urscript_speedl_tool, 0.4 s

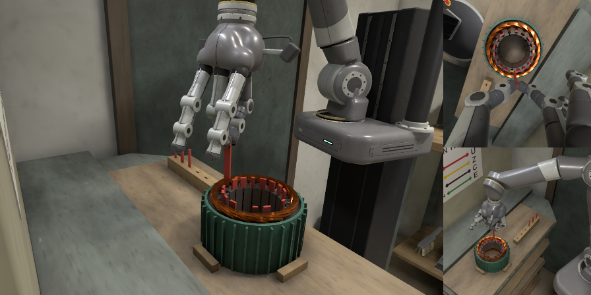R 16 144 490, -4 100 -6, -49 -7 -87, 0, tips 0 -13 176, 30 101 174, 0 9 178, -30 100 175. Camera 363, 1 33 95, 100 -3 0

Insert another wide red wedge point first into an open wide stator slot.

speedl(in_tool([0.115, 0.104, 0.011, 0.01, 0.01, -0.20]), a=5)
rq_move(255)
set_thumb([0.000, 0.000, 0.000])
set_index([0.000, 0.000, 0.000])
set_middle([0.000, 0.000, 0.000])
set_ring([0.000, 0.000, 0.000])
